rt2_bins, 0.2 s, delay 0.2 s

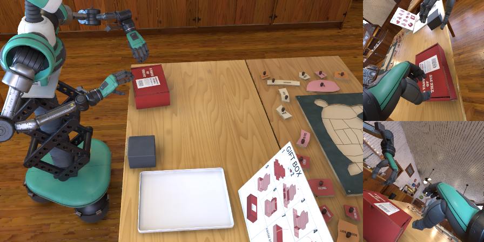R 411 -156 973, 77 42 -48, 41 23 88, 83, tips 15 -2 124, 21 96 125, 4 96 125, -13 96 122, -27 93 108. L 469 83 958, 9 5 -99, -42 91 0, 37, tips 15 -21 124, 21 -72 126, 4 -73 125, -12 -73 121, -27 -75 109. Base. Camera 518 -1470 1892, 8 74 -66, 99 -12 -1

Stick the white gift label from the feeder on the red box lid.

0 128 128 128 128 128 128 35 128 128 128 128 128 128 128 128 128 128 128 128 128 128 128 128 150 132 128 125 139 157 128 128 128 128 128 128 128 128 128 128 128 128 128 128 128 128 128 128
